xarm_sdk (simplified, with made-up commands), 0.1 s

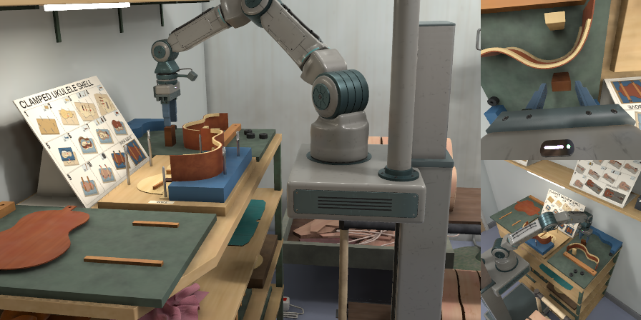R 607 -288 980, 0 0 -100, -1 100 0, 56. Base. Camera 33 1357 1346, 20 -94 -28, -98 -20 -4
arm.set_servo_cartesian([606.9, -288.2, 980.3, 179.9, -0.2, -179.5])
arm.set_gripper_position(431)
base.move(0.0, 0.0, 0.0)

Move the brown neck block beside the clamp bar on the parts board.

arm.set_servo_cartesian([606.9, -288.2, 972.2, 179.9, -0.1, -179.5])
